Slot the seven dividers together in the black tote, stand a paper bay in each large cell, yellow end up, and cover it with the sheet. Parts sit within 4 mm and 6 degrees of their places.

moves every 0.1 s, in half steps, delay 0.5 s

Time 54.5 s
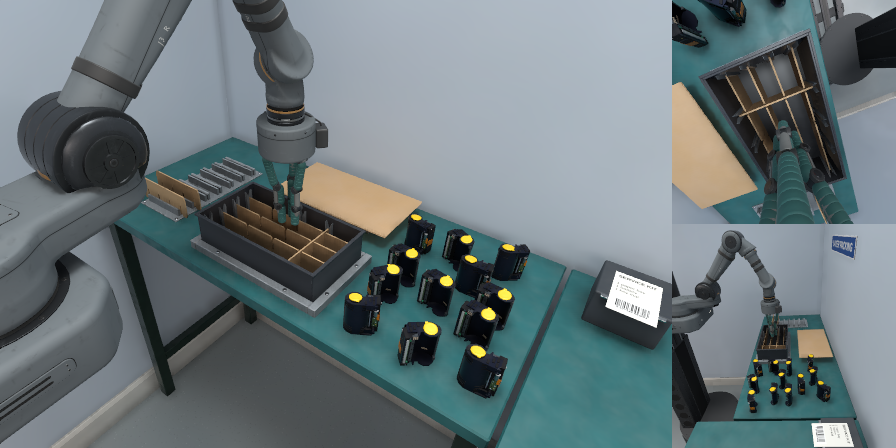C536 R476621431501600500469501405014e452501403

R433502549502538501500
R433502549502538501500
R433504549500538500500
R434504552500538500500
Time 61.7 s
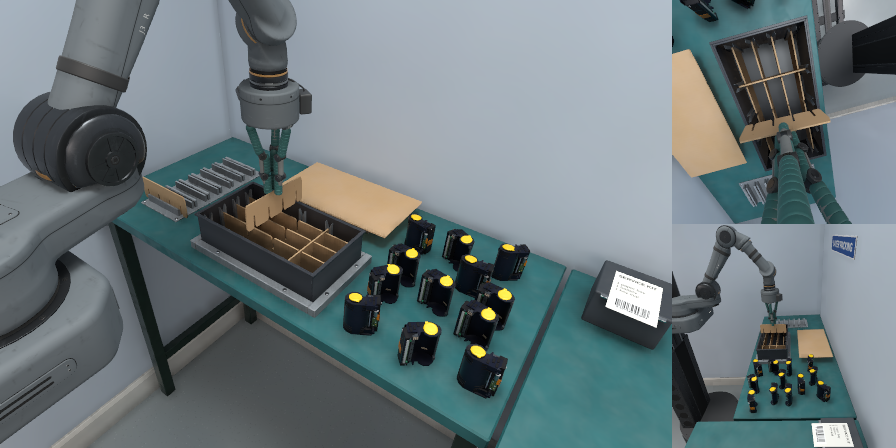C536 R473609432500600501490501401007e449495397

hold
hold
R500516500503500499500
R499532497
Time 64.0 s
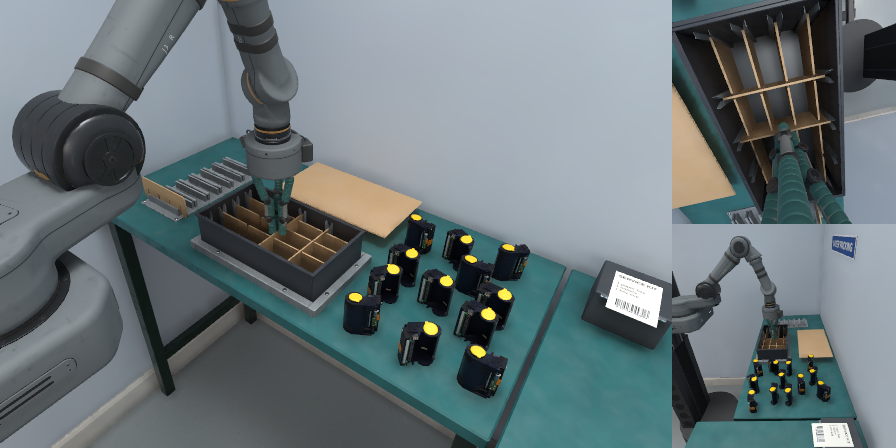C536 R473632432501600502491502400012e456507408

R473456515499518502500
R455466527499528502500
R445478535500534500500
R440490535500538500514
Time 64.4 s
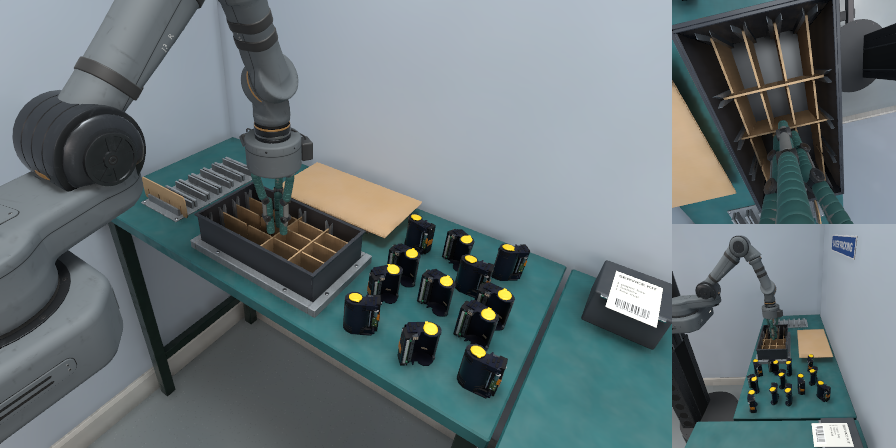C536 R473629432501600502491502400014e455504407

R440494535500538500500
R440498535499538502500
R440502535499538502500
R440504535500538500500
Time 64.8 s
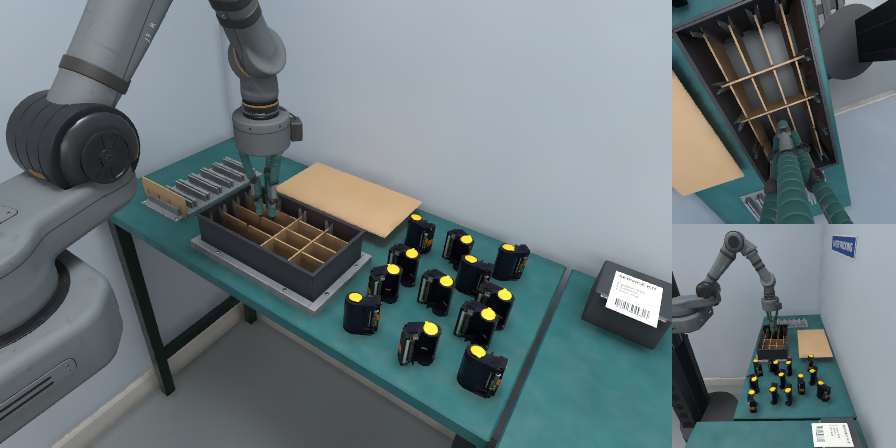C536 R464621437501600502472502404014e446500406

R442502536500538500500
R440502535502538501500
R440502535502538501500
R440504535500536500500
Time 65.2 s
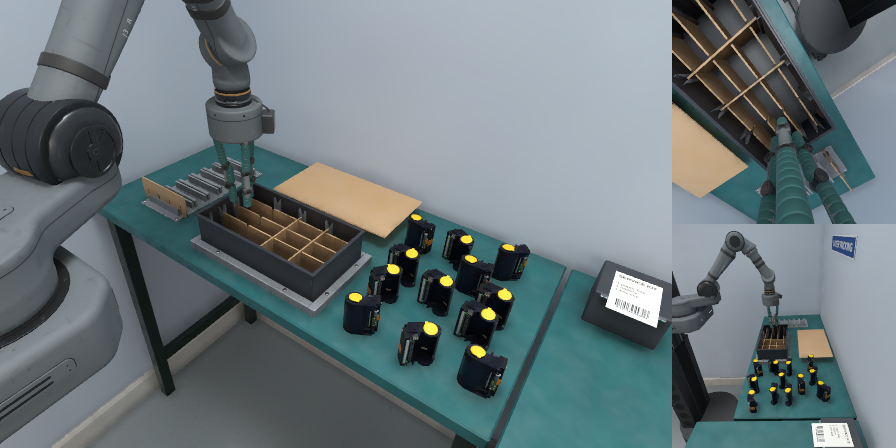C536 R451620445500600501446501416028e436501411

R440504535500538500500
R440504535500538500500
R442502536502538501500
R442502536502538501500
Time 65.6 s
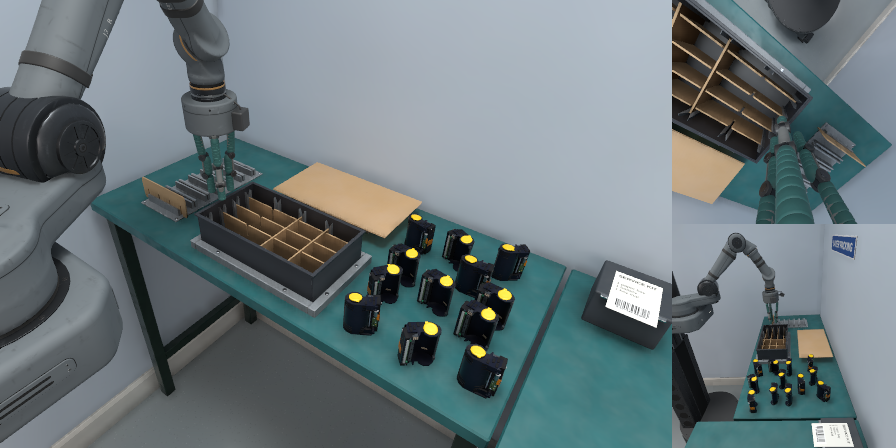C536 R437621453500600501422501437028e427503415

R440504535500538500500
R440506535500536500500
R440508535502536501500
R443508534502536501500
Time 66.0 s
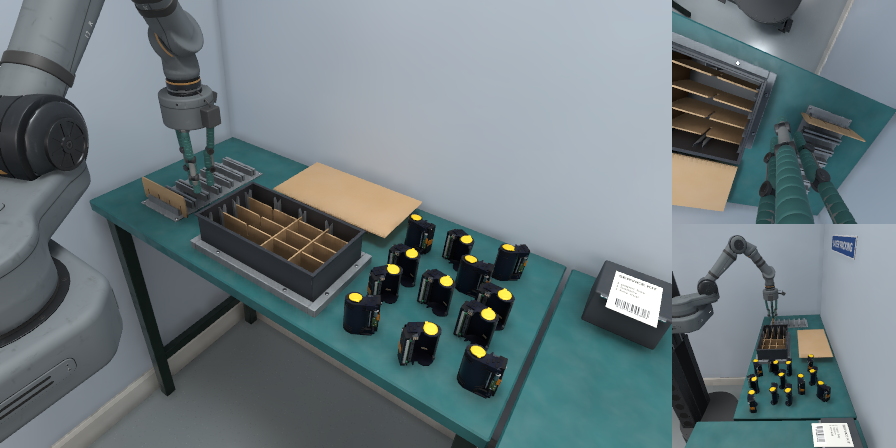C536 R424622461500600501407501462028e417506419

R444510532500536500500
R455514527500530500500
R469518518502520501500
R484514509502510501500
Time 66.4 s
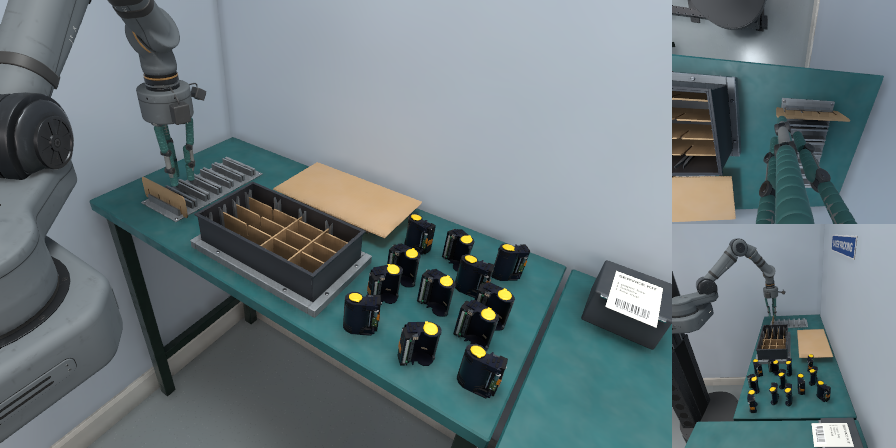C536 R413623468500600501401501486028e408511423

R495506504
hold
hold
R500500500500500500500
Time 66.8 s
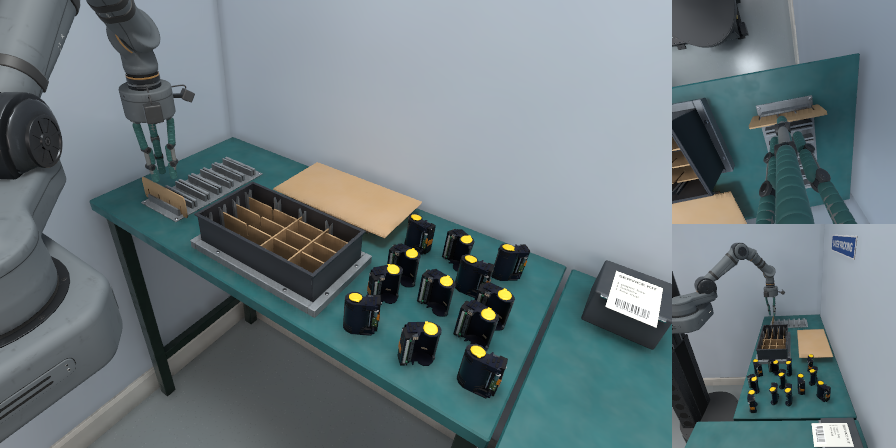C536 R403626473500600501400500508028e402516427

hold
hold
hold
R500514500
R500526500500502500500
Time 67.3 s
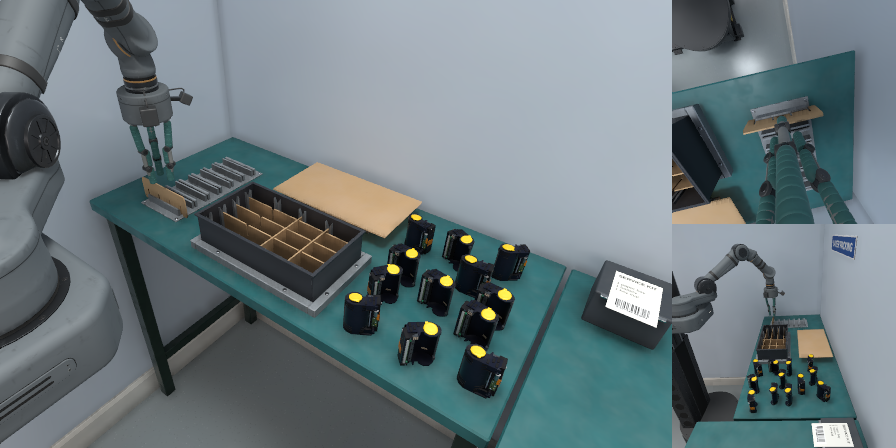C536 R402627474500600501400500509028e401517427

R500528500
R500524500
R500514500
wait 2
R501500498500500500472
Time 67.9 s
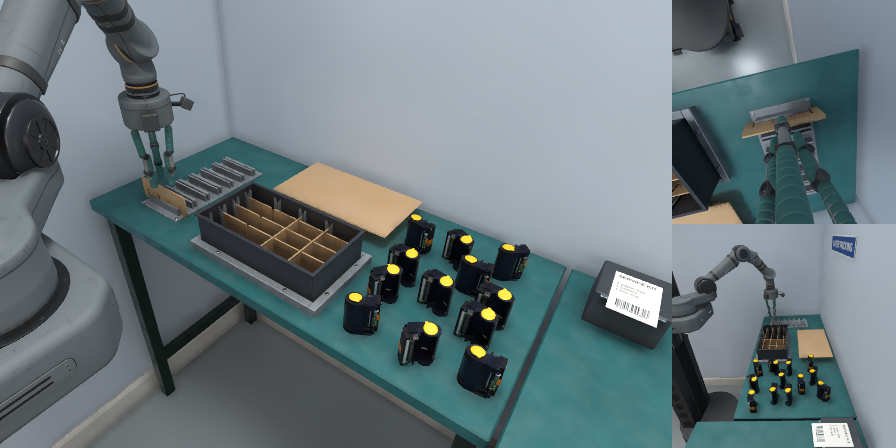C536 R402631474500600501401500510028e401519429

hold
R500500500
hold
hold
hold
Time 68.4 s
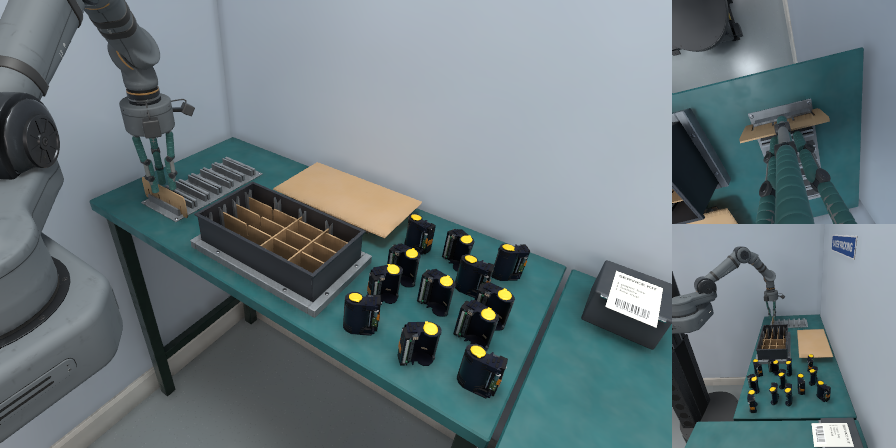C536 R402633474500600501401500510026e401520430

hold
hold
hold
hold
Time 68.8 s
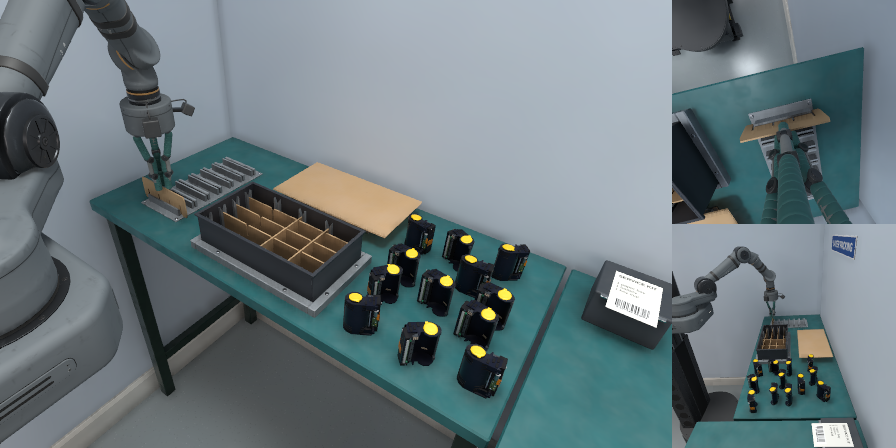C536 R402633474500600501401500510008e401520429

R500480500
R502456501500498500500
R508430496500494500500
R517416490500486500500
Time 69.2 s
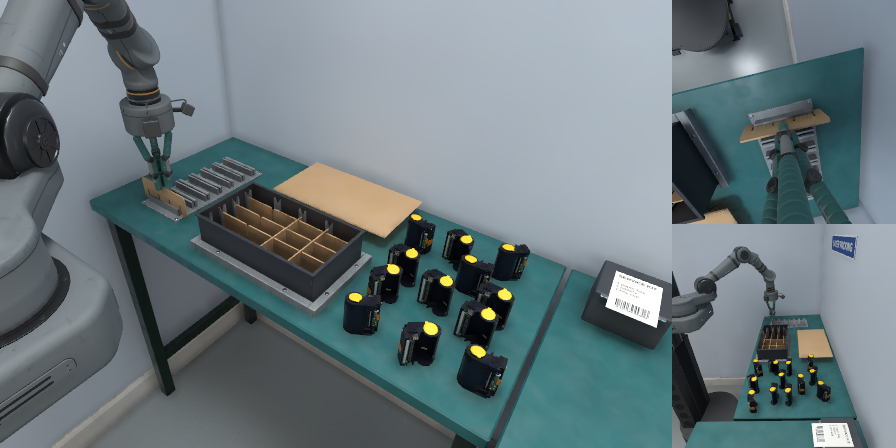C536 R402633474500600501401500510007e401520430

R531428482500476500500
R542450478498468499500
R544470474497466501500
R545480477497464501500
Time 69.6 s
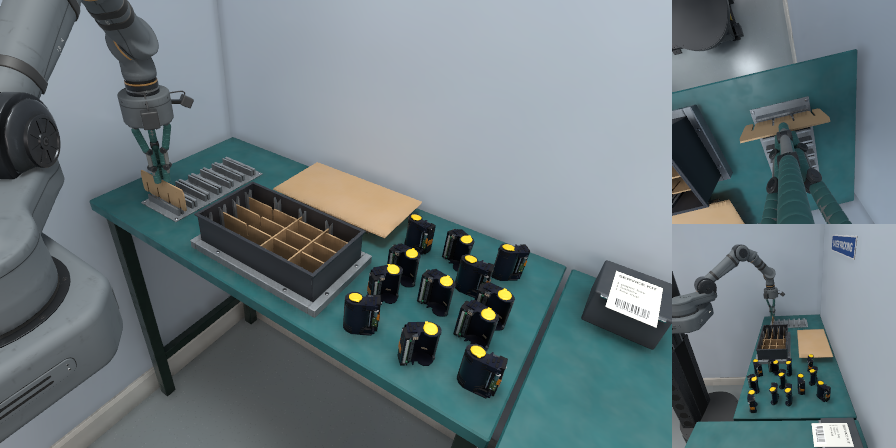C536 R403621473500600502400500507007e402515426

R545486477500464500500
R544490474500464500500
R544494474498464499500
R546496475498464499500
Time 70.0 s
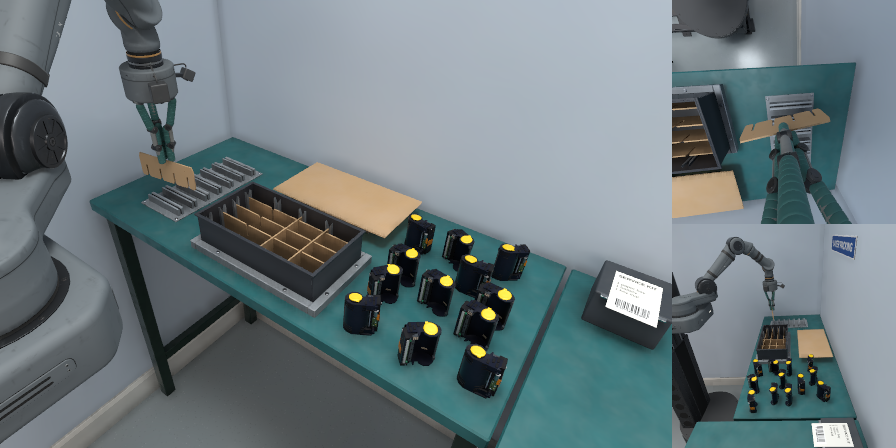C536 R411612469500600501401500487007e407506419

R546498475498464499500
R546496475500466500500
R546496475500466500500
R543496476500464500500
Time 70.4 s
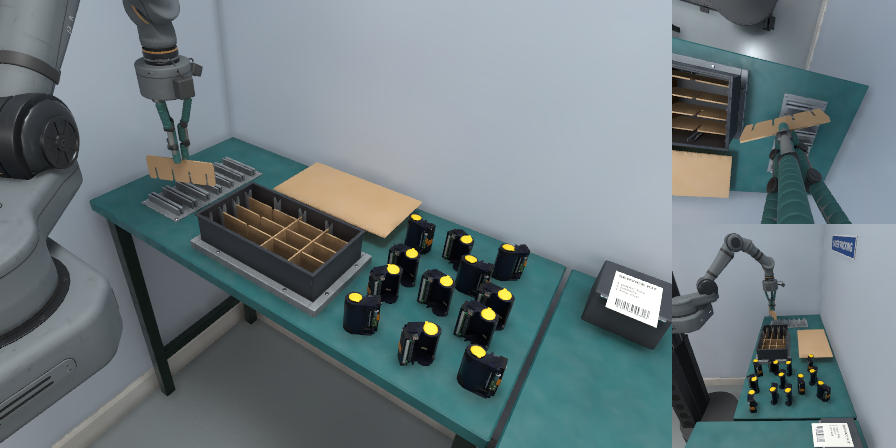C536 R420609464500600501408501460007e413502416

R543498476498464499500
R545498477498464499500
R546496475500464500500
R546496475500464500500
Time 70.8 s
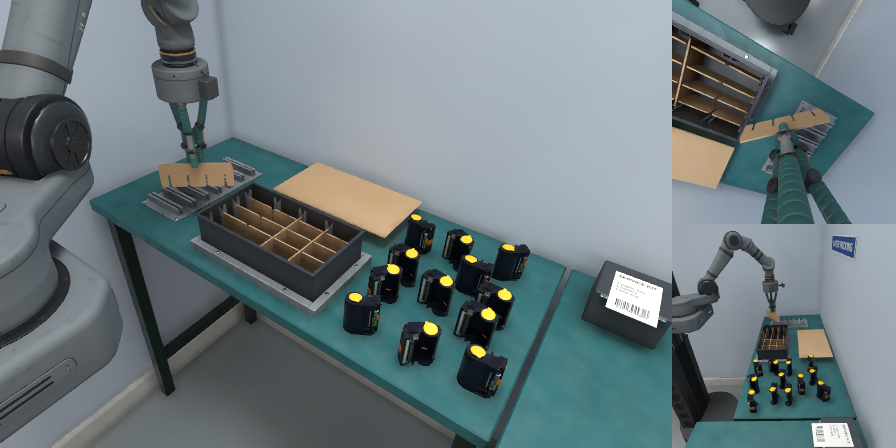C536 R430609458500600501422501437007e420500412

R544498474500466500500
R543498476500466500500
R544500474500464500500
R546500475500464500500
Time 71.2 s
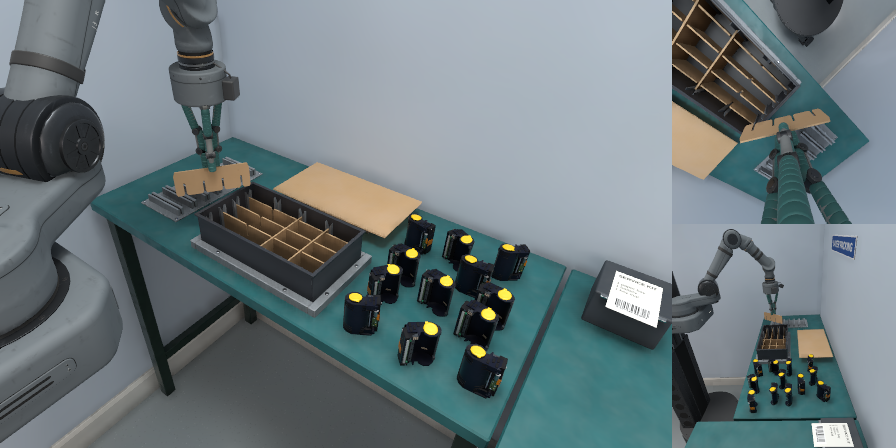C536 R441608452501600501445501417007e426498409

R545502477500466500500
R538502480498470499500
R527506485498478499500
R517508490500486500500
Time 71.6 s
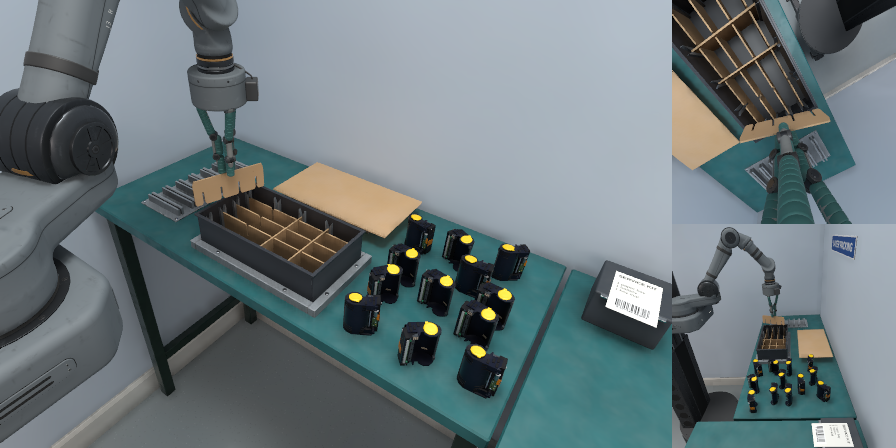C536 R451608447501600501469501405007e433496405

R508506496500492500500
R503502499
hold
hold
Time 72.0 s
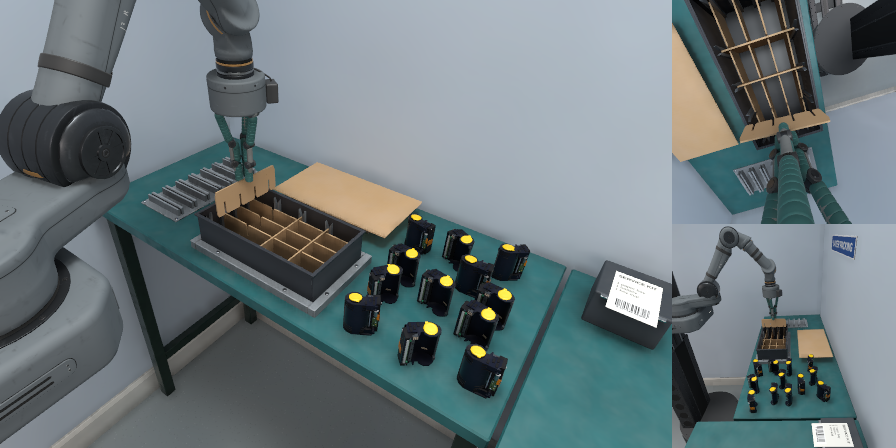C536 R457608443501600501487501401007e439496403

R500500500
hold
hold
R500516500
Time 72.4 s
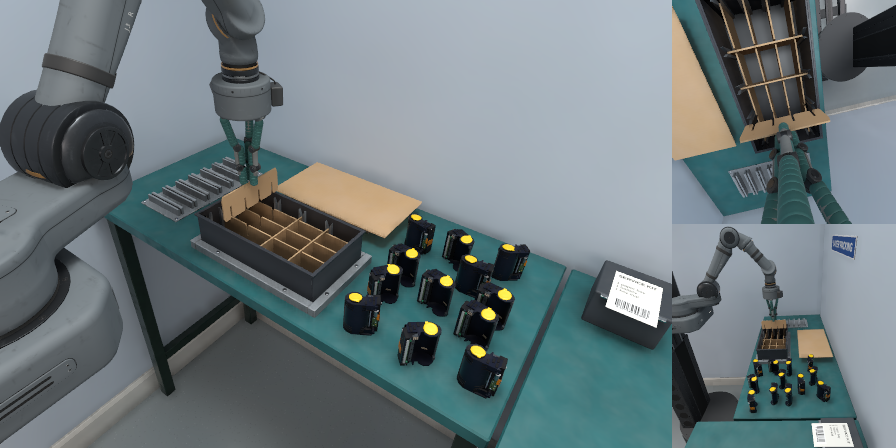C536 R458609443501600501491501400007e440496403

R500534500
R500544500
R500544500
R500546500
R500546500
R500546500
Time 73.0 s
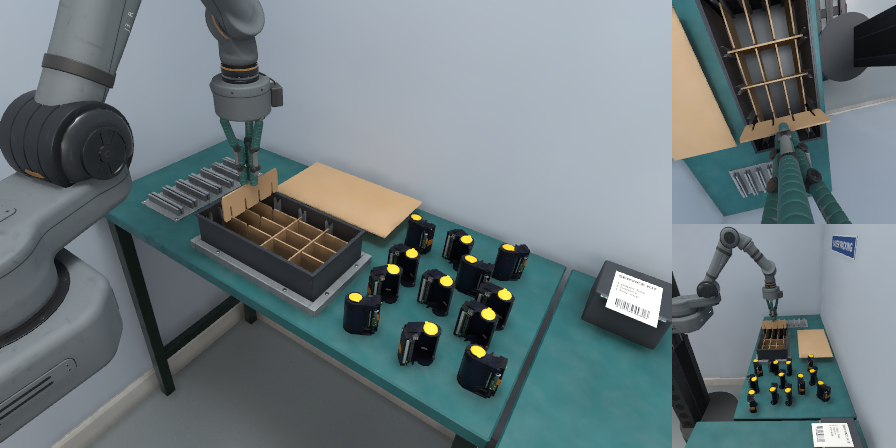C536 R458612442501600501491501400007e440498405

R500544500
R500536500
R500528500
R500516500
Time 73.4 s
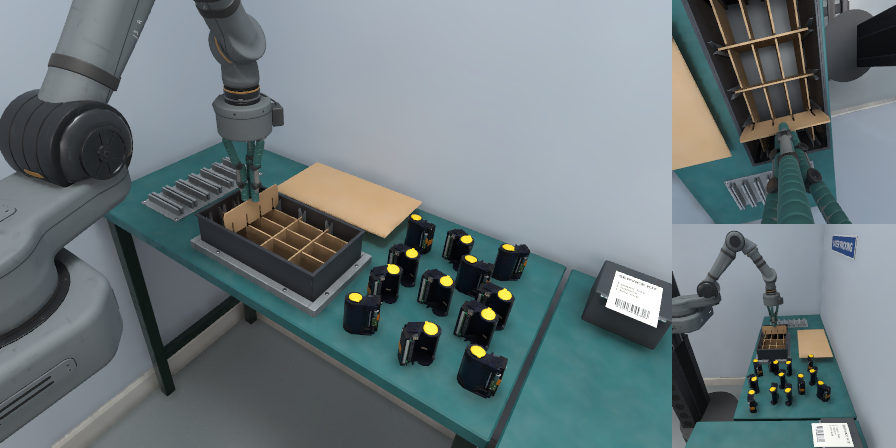C536 R459623443501600501491501400007e443503410

hold
hold
hold
R500500500500500500510
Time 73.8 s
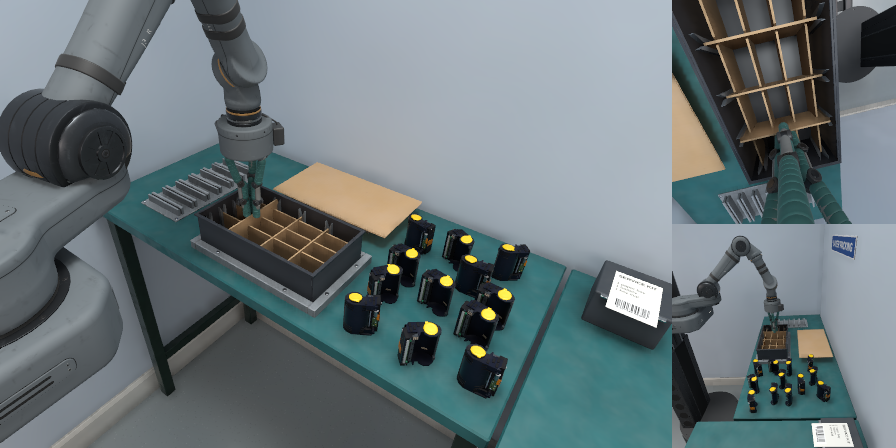C536 R458631443501600501491501400007e445507415

R500500500500500500507
hold
hold
R500494500
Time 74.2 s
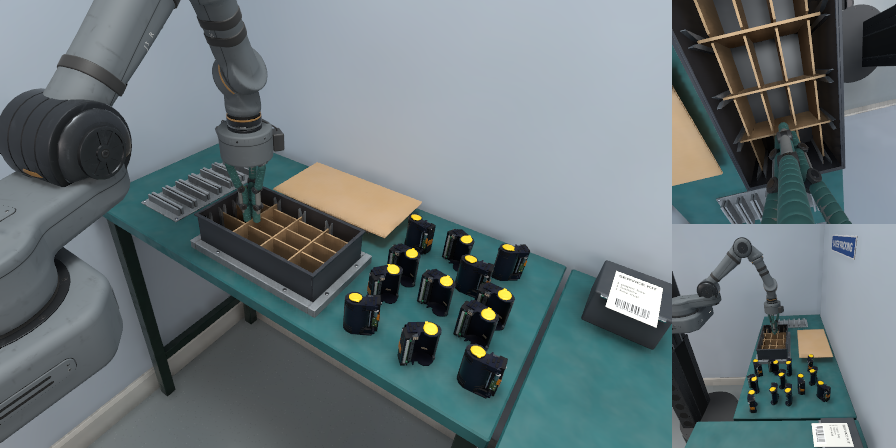C536 R458632443501600501491501400007e445508415

R500482500
R500466500
R499454497
R500456500
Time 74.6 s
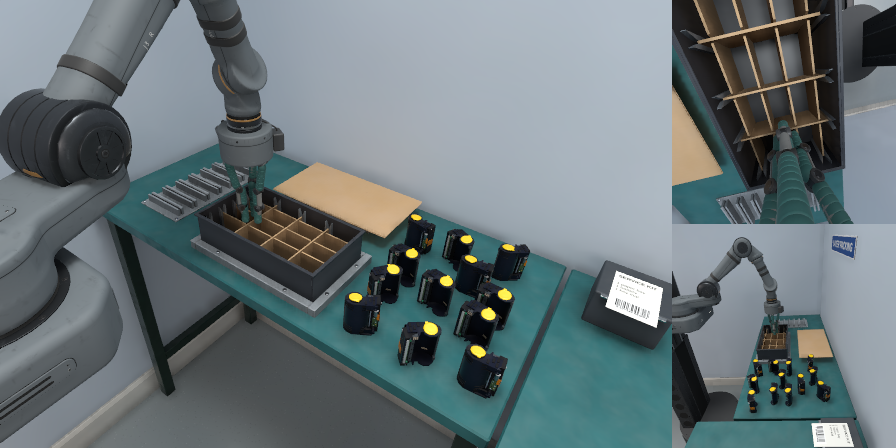C536 R458632443501600501491501400014e445508415

R500468500500500500500
R500482500
R500492500
hold
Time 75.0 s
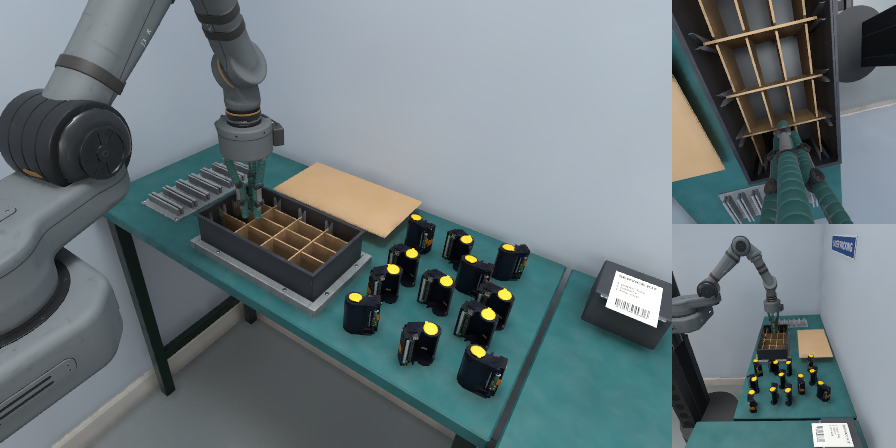C536 R458626443501600501491501400014e443504411

hold
hold
B500497500
B500487500
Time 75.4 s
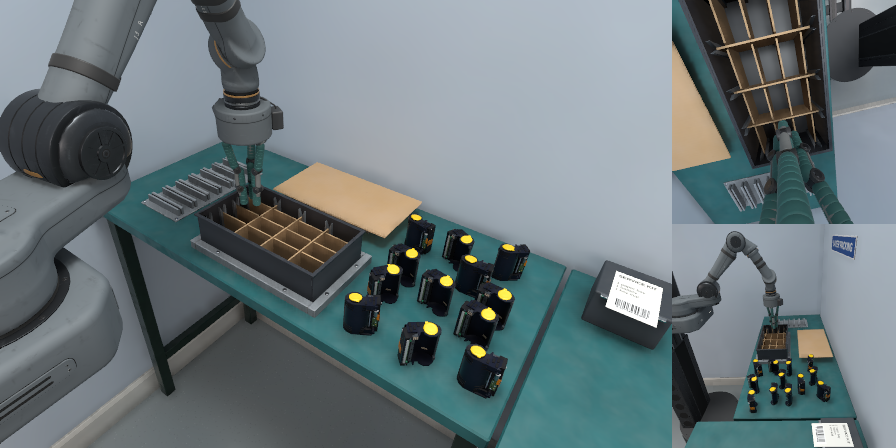C536 R458620443501600501491501400014e442501409

B499473500
B499460499
B500450499
B499443499
B499439499
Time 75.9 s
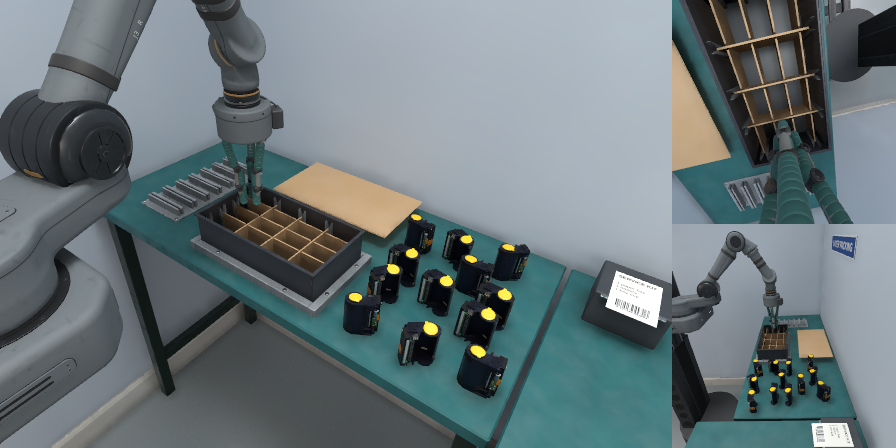C536 R460620442501600501491501400014e444501408

B500438499
B500441499
B499448500
B499458500
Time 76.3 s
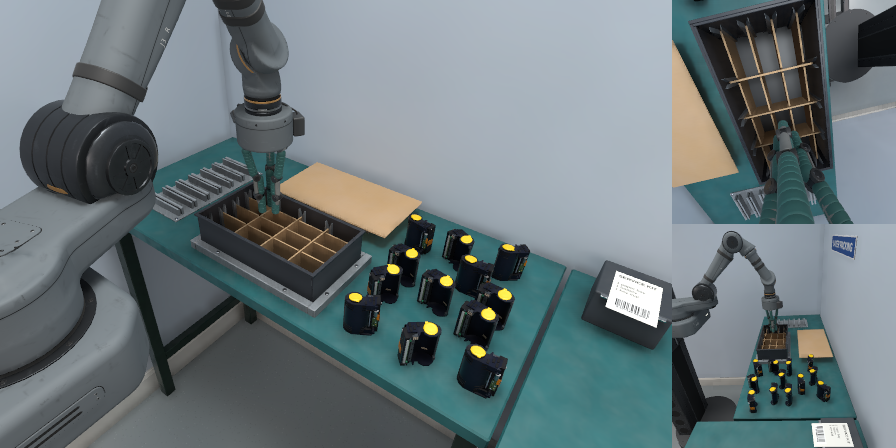C536 R477620429501600501490501400014e460501395

B500470500
B500483499
hold
hold
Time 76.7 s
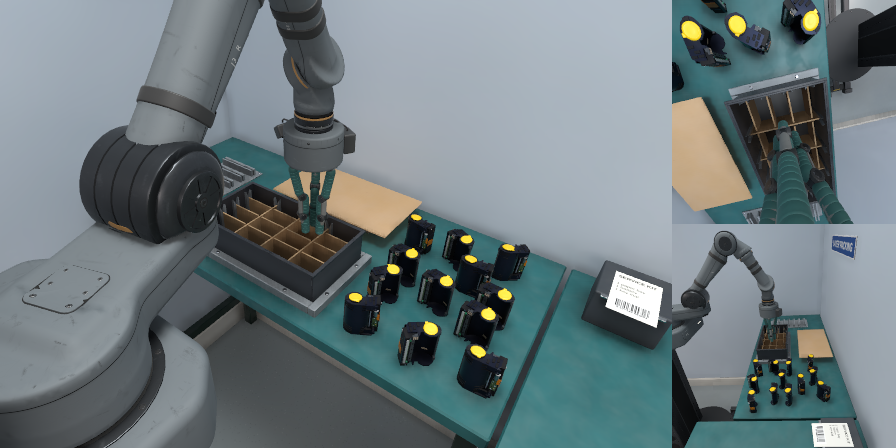C536 R496620416501600501490501400014e481501380

hold
hold
hold
hold
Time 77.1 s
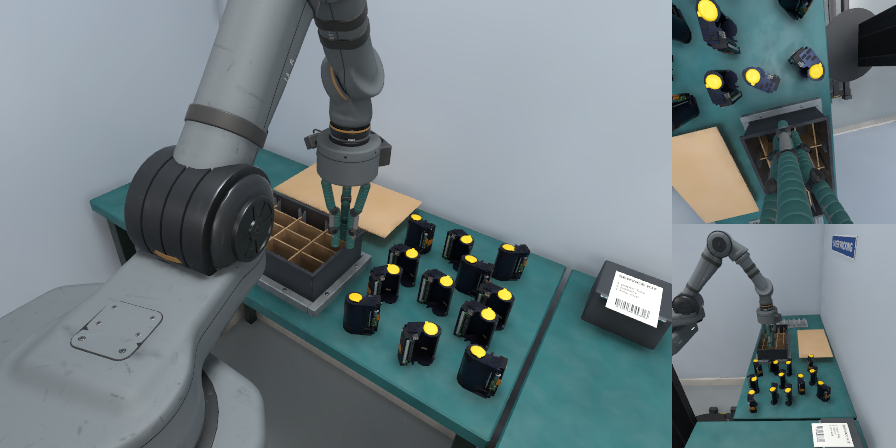C536 R506620409500600501490501401014e489501375

hold
hold
R519494501
R541490504501498498500
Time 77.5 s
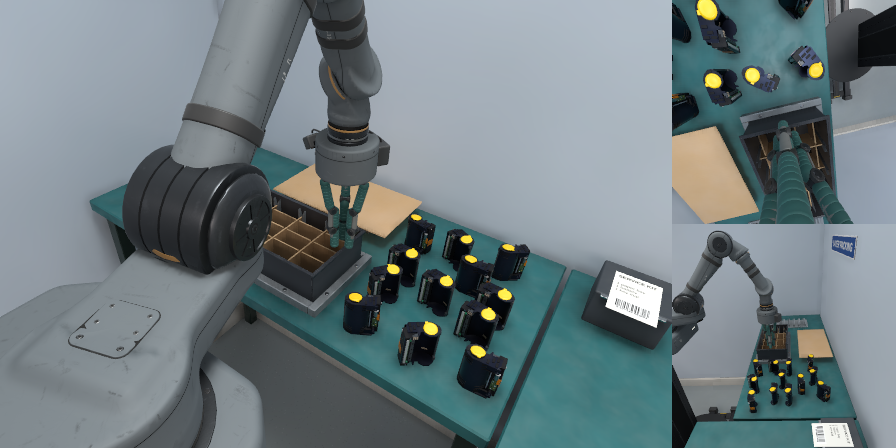C536 R505620409501600501490501400014e488501375

R570490507505498496500
R591496508505496496538
R601498511503496495500
R603502512504496493500
